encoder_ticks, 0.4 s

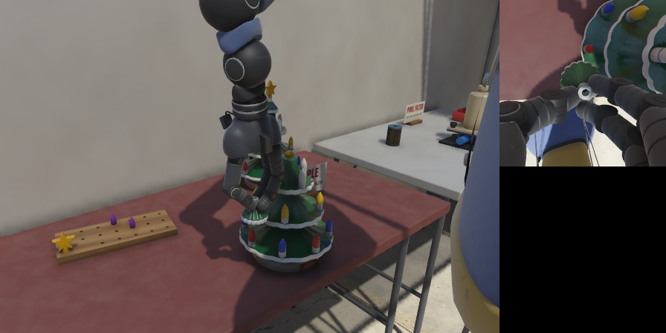R joints 97 34 -122 130 -74 -15 -68, 537 -204 938, 4 -16 -99, -32 -94 14, 0, tips 0 -14 175, 15 15 179, -15 3 175. Torso joints 837. Base. Camera 157 336 1268, 55 -75 -37, -81 -59 0
3147,2439,663,3524,1203,1873,1269,0,0,-14,175,15,15,179,-15,3,175,837,0,0,2048

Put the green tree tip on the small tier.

3236,2549,672,3595,1173,1946,1240,0,0,-7,173,15,4,175,-15,4,175,838,0,0,2048
